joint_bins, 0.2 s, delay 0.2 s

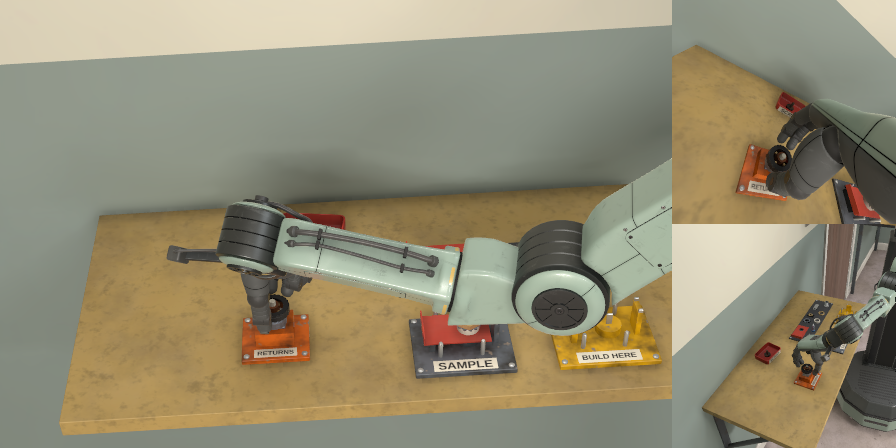R joints 22 38 61 -39 -96 88, 636 -359 69, 4 -5 -100, -40 -92 3, 52, tips 20 20 148, 31 91 150, 8 91 150, -13 50 72. Torso joints 681. Camera 703 738 1094, -11 -77 -63, -98 18 -4

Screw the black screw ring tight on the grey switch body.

136 113 153 150 153 69 113 128 128 128 128 128 128 128 128 128 128 128 129 128
